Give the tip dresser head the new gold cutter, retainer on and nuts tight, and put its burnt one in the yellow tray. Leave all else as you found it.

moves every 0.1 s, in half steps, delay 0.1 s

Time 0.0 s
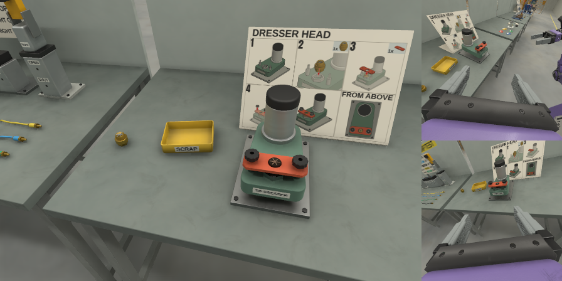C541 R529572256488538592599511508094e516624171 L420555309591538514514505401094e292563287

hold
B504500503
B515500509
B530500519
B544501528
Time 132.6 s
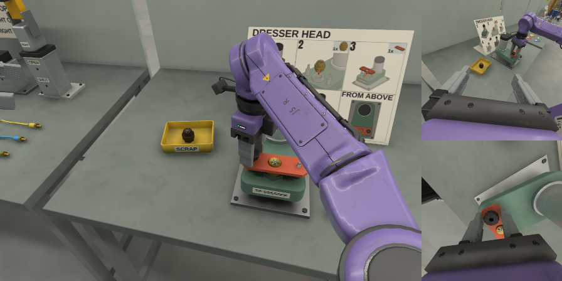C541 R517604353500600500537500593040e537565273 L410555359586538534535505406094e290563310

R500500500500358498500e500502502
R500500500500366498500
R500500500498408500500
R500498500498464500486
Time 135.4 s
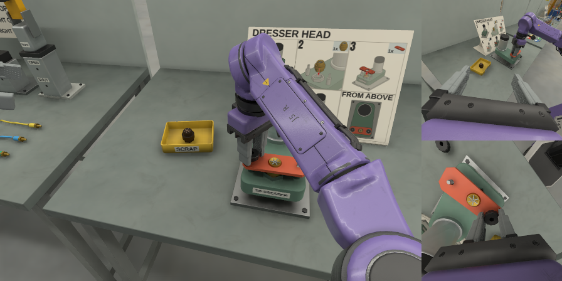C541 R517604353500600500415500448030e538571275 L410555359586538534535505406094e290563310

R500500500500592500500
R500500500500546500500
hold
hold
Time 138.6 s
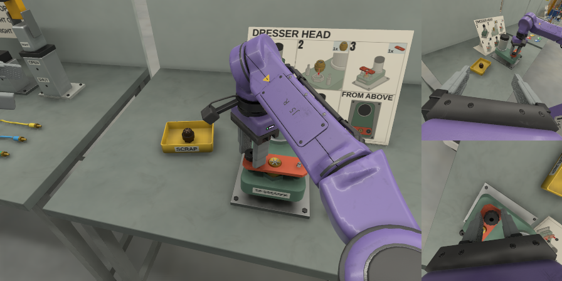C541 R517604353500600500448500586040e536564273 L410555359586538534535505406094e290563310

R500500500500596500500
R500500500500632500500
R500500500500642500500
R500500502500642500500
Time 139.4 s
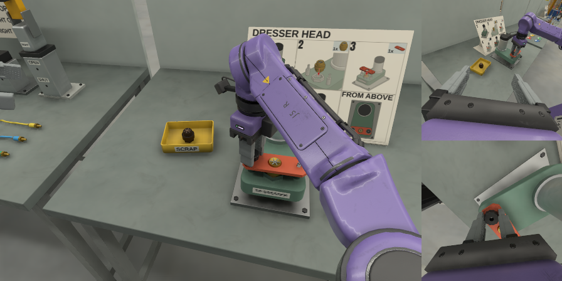C541 R517604353500600500579500561031e537567274 L410555359586538534535505406094e290563310

R500500502500642500500
R500500502502642500500
R500500502502642500500
R501500504502642500500
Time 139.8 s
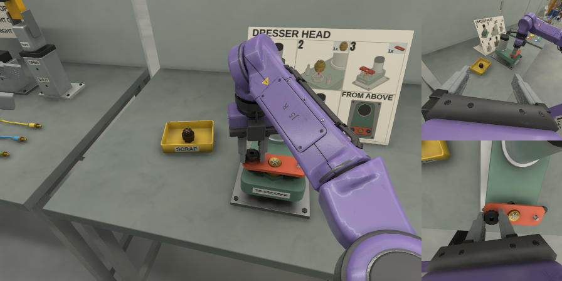C541 R517604353500600500599500487031e538569274 L410555359586538534535505406094e290563310

R502500502502642500500
R502500502502642500500e502506500
R502500502502634500500
R502500502502592500500
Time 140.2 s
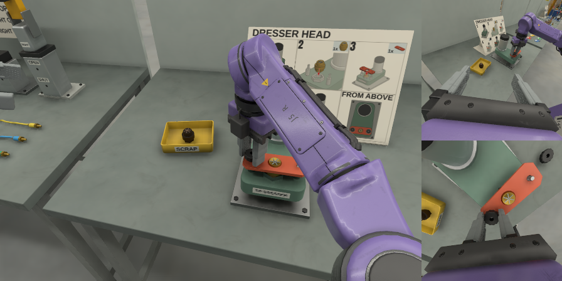C541 R516604353500600500542500409031e538570275 L410555359586538534535505406094e290563310

R502500502502544500500
R502500502502512500500
hold
hold
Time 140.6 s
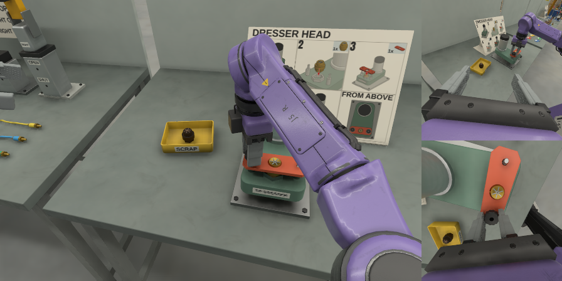C541 R516604353500600500513500401031e538571275 L410555359586538534535505406094e290563310

R502500502502516500500
R502500502502532500500
R502500502502544500500
R502500502502546500500
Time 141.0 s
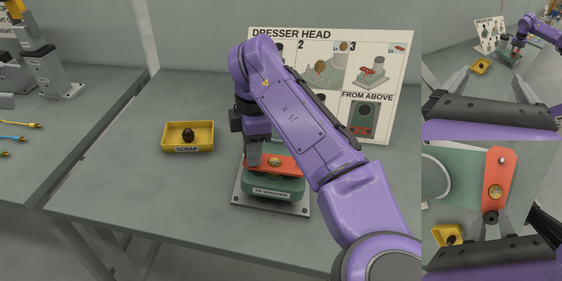C541 R516604353500600499504499400031e538571275 L410555359586538534535505406094e290563310

R502500502502546500500
R502500500502546498500e499492496
R502500500502546498500
R502500500500546498500
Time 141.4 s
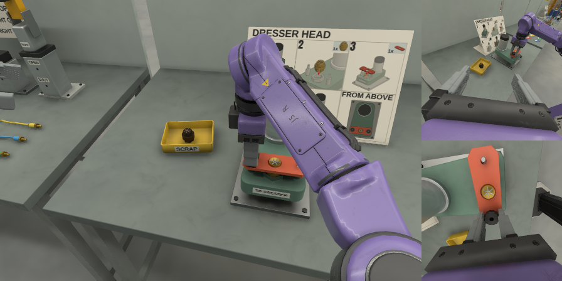C541 R516604353500600500475500403031e538571275 L410555359586538534535505406094e290563310

R502500500500536500500
R502500500500526500500
R500500502500518500500
R500500502500518500500
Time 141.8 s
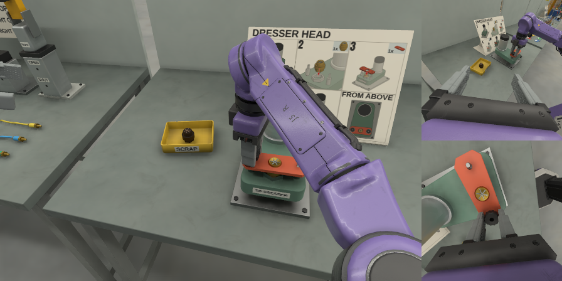C541 R517604353500600500452500412030e538570275 L410555359586538534535505406094e290563310

R500500502500516500500
R500500502502516500500
R500500502502516500500
R500500500500498500500
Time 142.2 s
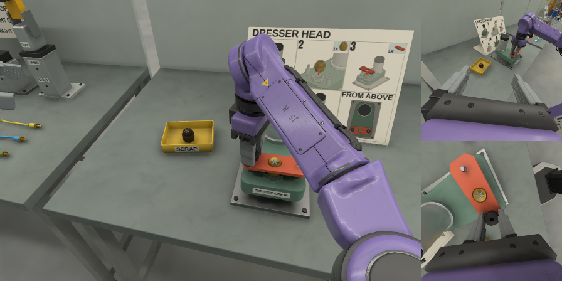C541 R517604353500600500445500416030e538571275 L410555359586538534535505406094e290563310

hold
hold
hold
hold
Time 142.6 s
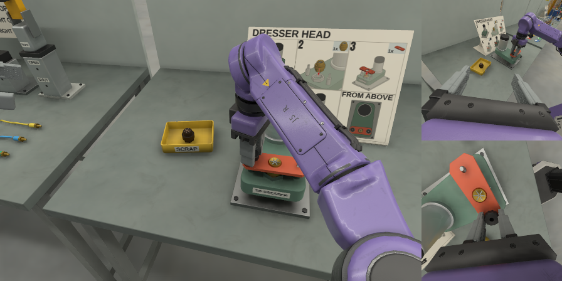C541 R517604353500600500445500416030e538571275 L410555359586538534535505406094e290563310

R500500500500528500500e498492500
R500500500500560500500
R500500500500584500500
R500500500500586500500
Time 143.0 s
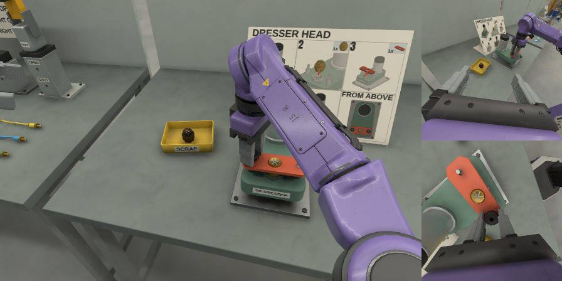C541 R517604353500600500429500429030e538570275 L410555359586538534535505406094e290563310

R500500500500560500500
R500500500500532500500
hold
hold
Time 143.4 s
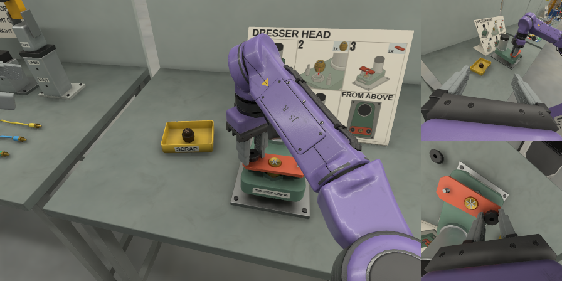C541 R517604353500600500411500455031e538571275 L410555359586538534535505406094e290563310

hold
R500500500500504500514
hold
hold
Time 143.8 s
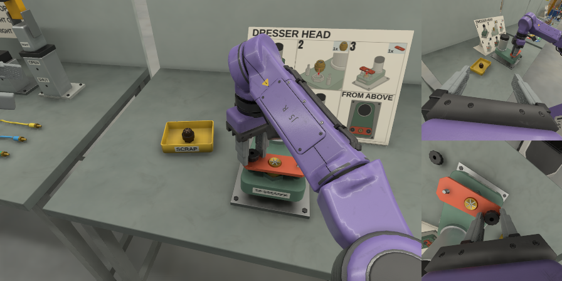C541 R517604353500600500410500456045e538571275 L410555359586538534535505406094e290563310

hold
hold
hold
R500492500
R502482500500498500500
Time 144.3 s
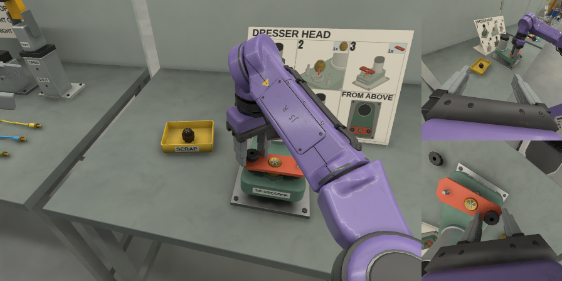C541 R517604353500600500410500457045e538571275 L410555359586538534535505406094e290563310

R507468497500492500500
R514460493500480500500
R531460486500454500500
R551466479500428500500
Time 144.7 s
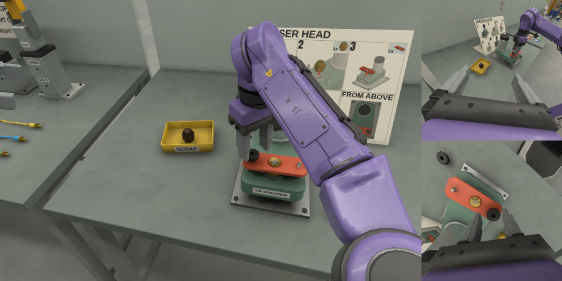C541 R518599352500600500413500450045e538569275 L410555359586538534535505406094e290563310

R569476471498404500500
R580482467498390500500
R582486465500384500500
R584486466500382500500
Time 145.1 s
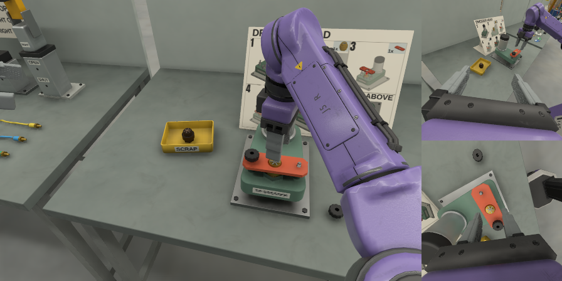C541 R533594346500600500466500406045e539567268 L410555359586538534535505406094e290563310

R584490466500382498500
R582496465498382498500
R576508468498384498500e506516479
R569520471498384500500e509528484
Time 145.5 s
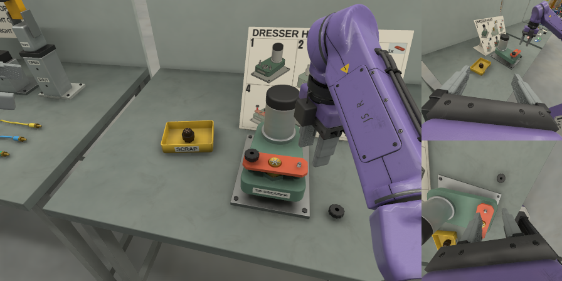C541 R547593340500600500539500408045e539568263 L410555359586538534535505406094e290563310

R558542477500384500500e513542484
R546560483500384500500e513548484
R535576487500384500500e512552482
R531582488500384498500e510550482
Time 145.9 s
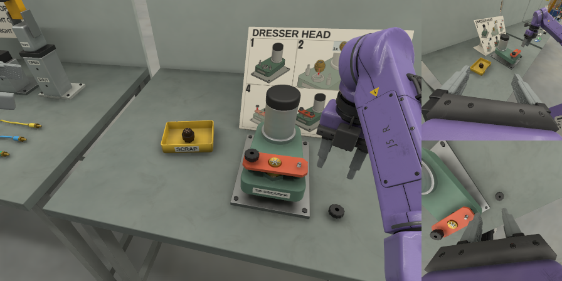C541 R556601337500600500586500449045e541574260 L410555359586538534535505406094e290563310

R527582487500388500500e508546481
R525578489500396500500
R520570490500420500500
R513560494500446500500
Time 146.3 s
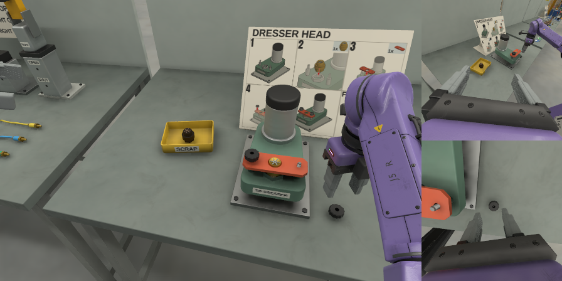C541 R561617335500600500598500521045e543584256 L410555359586538534535505406094e290563310

R507544497500472500500
R500530498
hold
R500504500
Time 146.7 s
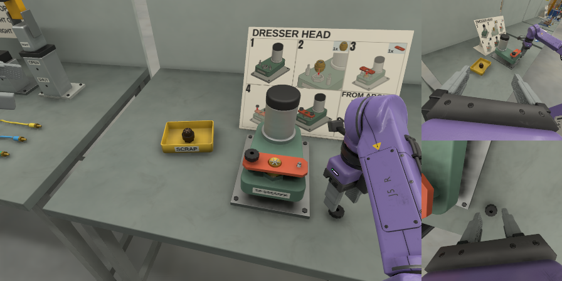C541 R562624334500600499594500533045e543586255 L410555359586538534535505406094e290563310

hold
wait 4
R500508500
R498518500
R498534498
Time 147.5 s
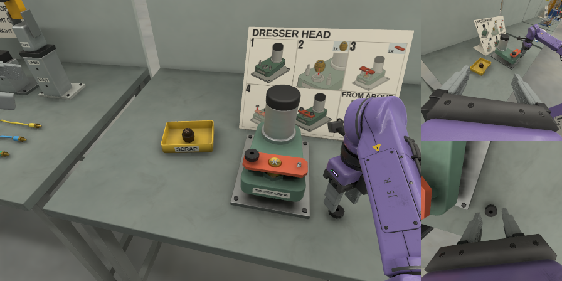C541 R562625334500600500594500533045e543587255 L410555359586538534535505406094e290563310

R498542498
R498540498
R498530498
R498516500
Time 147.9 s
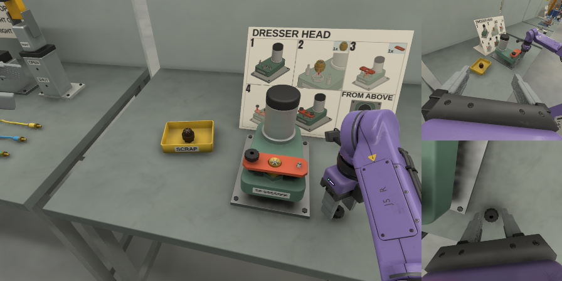C541 R562631334500600499594500533045e543588254 L410555359586538534535505406094e290563310

hold
hold
hold
R500500500502500500482
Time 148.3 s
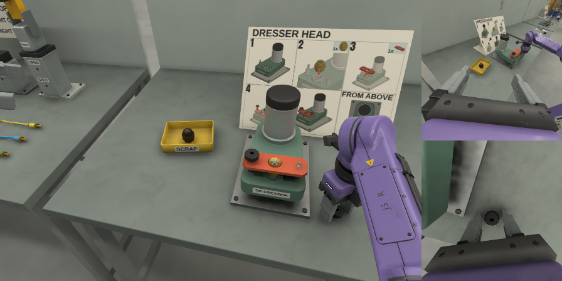C541 R562633334500600500594500533045e543589253 L410555359586538534535505406094e290563310

hold
hold
hold
R500500500500500500494
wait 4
R502500500
hold
hold
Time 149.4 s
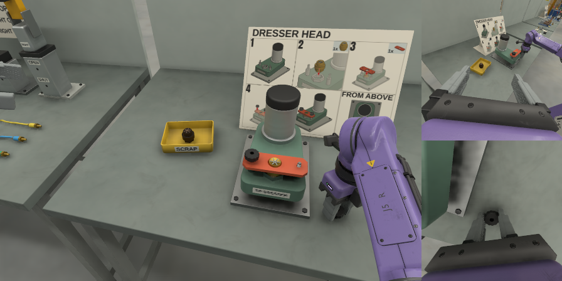C541 R562633334500600500594500533031e543589253 L410555359586538534535505406094e290563310

hold
R500494500
R498482500500496500500
R493460503500482500500
R486438507498462500500
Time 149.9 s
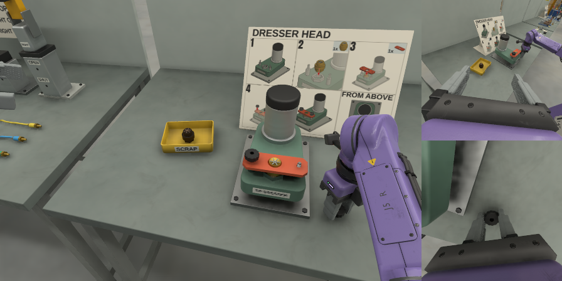C541 R562631334500600500594500534031e543589253 L410555359586538534535505406094e290563310

R477418514498434498500
R468406518500412498500
R463400521500396500500
R461398523498390502500
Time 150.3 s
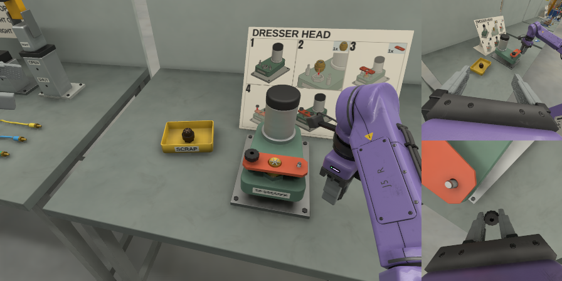C541 R557614337501600501564499576031e543582257 L410555359586538534535505406094e290563310

R458402524498386502500
R456410526500386500500
R449434529500392500500
R445462532500400500500
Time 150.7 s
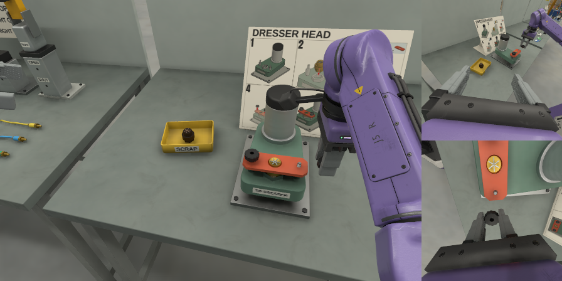C541 R550599341500600500507500600031e541573262 L410555359586538534535505406094e290563310

R449496529500422500500
R461520523500446500500
R477528512500472500500
R491522504
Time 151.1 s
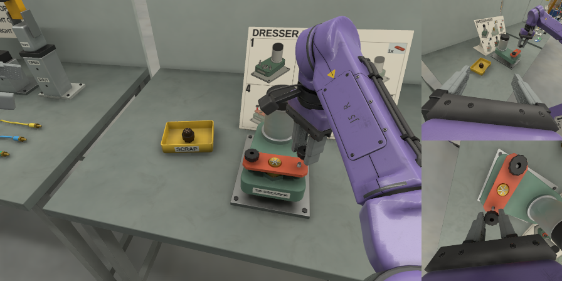C541 R541598346501600500462500592031e539568266 L410555359586538534535505406094e290563310

hold
R500504500
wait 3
R500502500
R500504500
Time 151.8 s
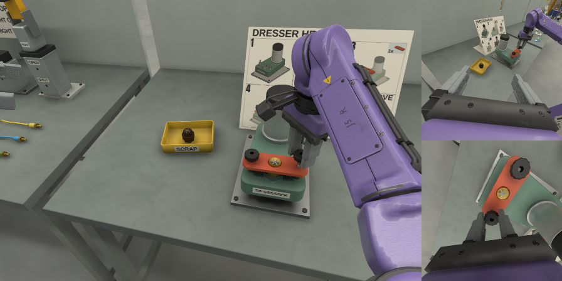C541 R541600346500600500460500591031e539570266 L410555359586538534535505406094e290563310

R498508500
R500510500
R500512500
R500512498500500502500
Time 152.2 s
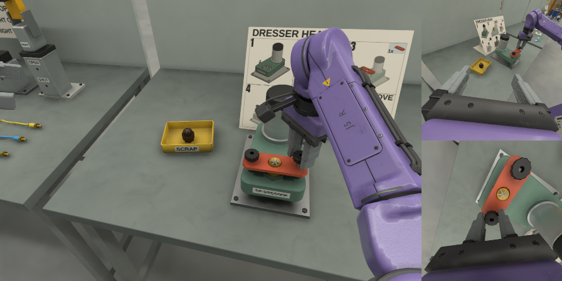C541 R541602346501600500460500592031e540570266 L410555359586538534535505406094e290563310

R500512500
hold
hold
R502502500500550500500
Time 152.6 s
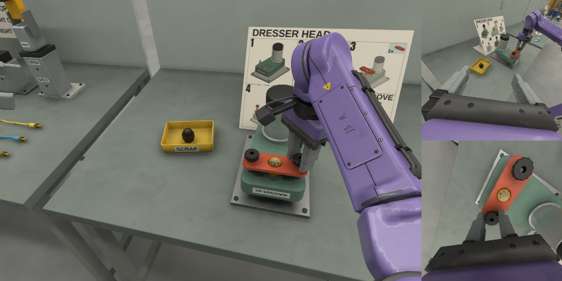C541 R540603346500600500460500592031e540571266 L410555359586538534535505406094e290563310

R502502500500600500500
R502502500500636500500
R502502500500642500500
R502502500500642500500
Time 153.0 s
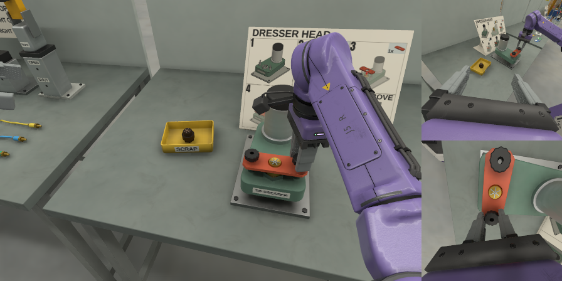C541 R540603346500600500507500600031e540572266 L410555359586538534535505406094e290563310

R502502500500642500500
R500504500500642500500
R500504500500642500500
R500504500500642500500
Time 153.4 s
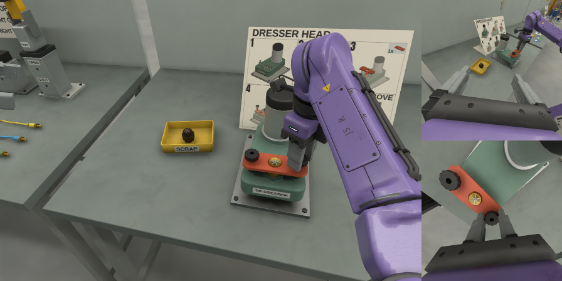C541 R541603346500600500583500556031e540573266 L410555359586538534535505406094e290563310

R500504500500642500500
R500504500500642500500
R500504500500642500500
R498504500500642500500
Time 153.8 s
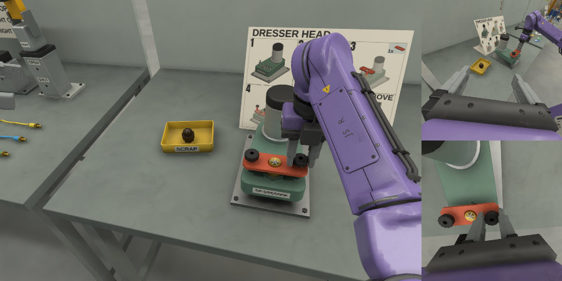C541 R541603346500600500592500460031e541575267 L410555359586538534535505406094e290563310

R498504500500642500500e500500498
R498504500500642500500
R498504500500642500500
R498504500500642500500e500502498
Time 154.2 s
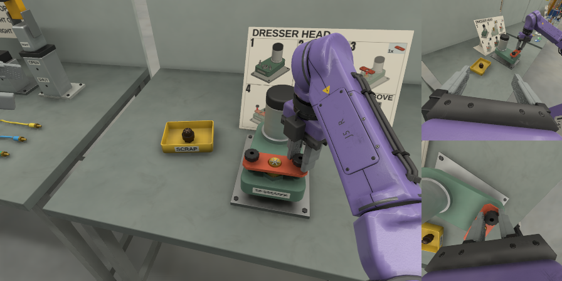C541 R541603346500600500536500407031e541575267 L410555359586538534535505406094e290563310

R498504500500642500500
R498504500500642500500
R498504502500642500500e500500500
R498504502500640500500
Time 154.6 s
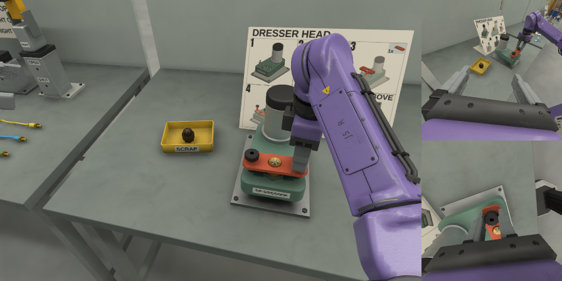C541 R541603346500600500449500414031e541576267 L410555359586538534535505406094e290563310

R498504502500640500500
R500504502500642500500e500500500
R500504502500634500500
R500504502500592500500
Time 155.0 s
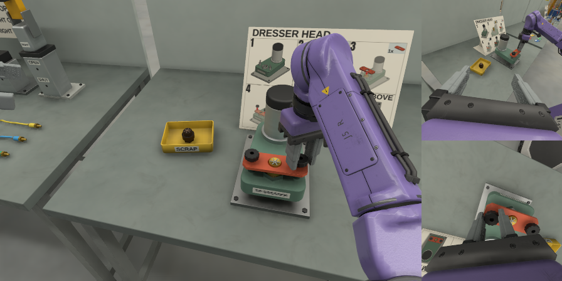C541 R541603346500600500400500497031e541575267 L410555359586538534535505406094e290563310

R500504502500544500500
hold
hold
hold
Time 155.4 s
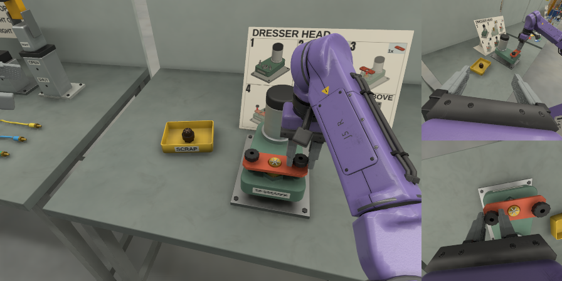C541 R541603346500600500404500527031e541576267 L410555359586538534535505406094e290563310

R500500502500500500500
hold
hold
hold
R500500500500500500500
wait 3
R500502502500448500515
R500502502500398500510
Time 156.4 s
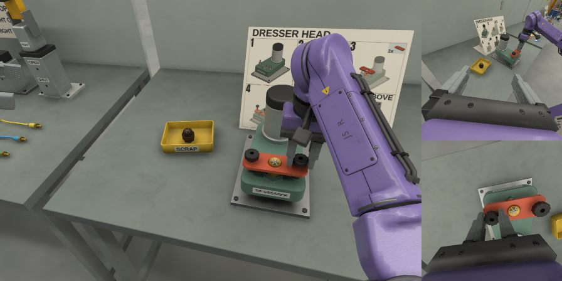C541 R541603346500600500402500520036e541576267 L410555359586538534535505406094e290563310

R500502502500364500500
R500502500500358500500
R500500500500358500500
R500500500500358500500
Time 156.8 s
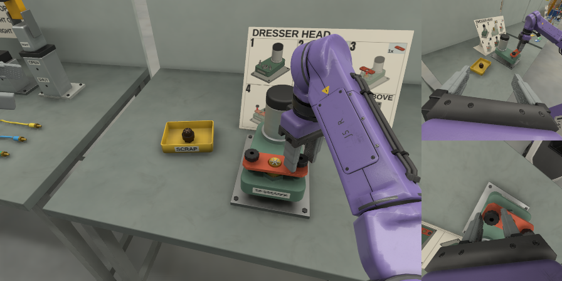C541 R541604346500600500415500447041e541575267 L410555359586538534535505406094e290563310

R500498500500358500500
R500500500500358500500
R500500500500358500500
R500498500500358500500
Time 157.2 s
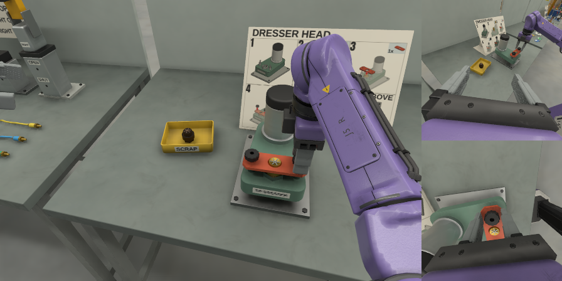C541 R541604346500600500500500400041e540573266 L410555359586538534535505406094e290563310

R500498498500358500500
R500498500500358500500
R500500500500358500500
R500500500500360500500
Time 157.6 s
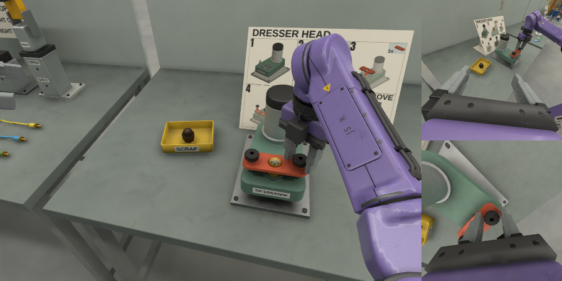C541 R541603346500600500579500438041e540571266 L410555359586538534535505406094e290563310

R500500500500360500500
R500500500500358500500e502506502
R500500500500358500500
R500500498500358500500
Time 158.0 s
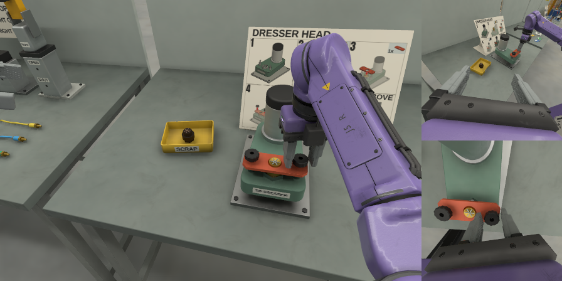C541 R541604346500600500597500523041e540571266 L410555359586538534535505406094e290563310

R500498500500358500500e500502500
R500498500500358500500
R500500500500358500500
R500500500500358500500e500500498
